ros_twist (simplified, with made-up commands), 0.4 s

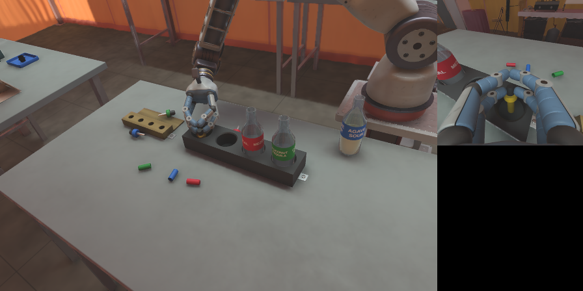R 634 -435 82, 82 41 -40, 44 -90 -1, 0, tips 19 -7 146, 18 6 146, -18 14 146, -18 -14 146. Base. Camera 1123 29 582, -58 -48 -66, -54 83 -13

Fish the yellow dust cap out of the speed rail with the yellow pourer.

twist: {linear: {x: 0.009, y: 0.005, z: -0.004}, angular: {x: -0.13, y: 0.25, z: -0.01}}
gripper: {position: 0.000}
thumb: {thumb_x: 0.000, thumb_y: -0.008, thumb_z: 0.002}
index: {index_x: 0.000, index_y: 0.012, index_z: 0.002}
middle: {middle_x: 0.000, middle_y: 0.006, middle_z: 0.000}
ring: {ring_x: 0.000, ring_y: -0.006, ring_z: 0.002}
cmd_vel: {linear: {x: 0.000, y: 0.000}, angular: {z: 0.000}}
